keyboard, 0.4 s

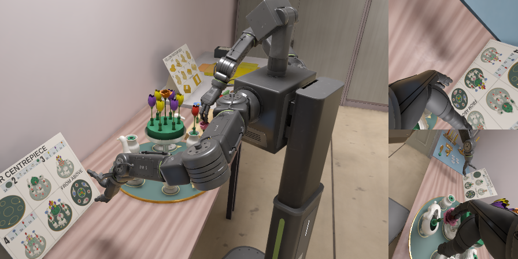R 91 620 1270, 8 99 13, -75 14 -65, 63, tips 13 1 104, 20 77 105, 5 78 105, -8 34 56, -18 33 50. L -303 698 891, -84 22 50, -18 -98 12, 81, tips 13 12 103, 17 -91 104, 4 -92 105, -11 -92 102, -23 -90 84. Base. Camera 864, 1 48 88, 100 -3 0

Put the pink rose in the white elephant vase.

R> d1 f17 x1 index 0 1 1 L> s1
